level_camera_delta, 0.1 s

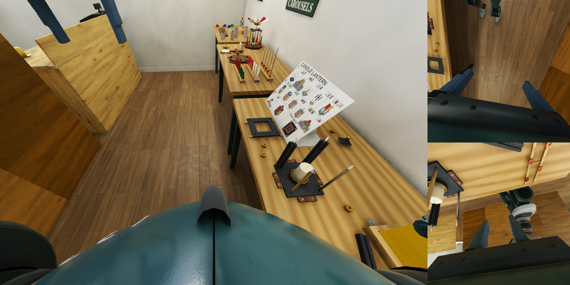R 434 309 47, -70 71 -5, 7 0 -100, 43. L -250 73 354, 0 100 0, -100 0 0, 110. Base. Head 0 49. Camera 566, 0 75 66, 100 0 0

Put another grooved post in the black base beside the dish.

R506499498500498498500 L500500500
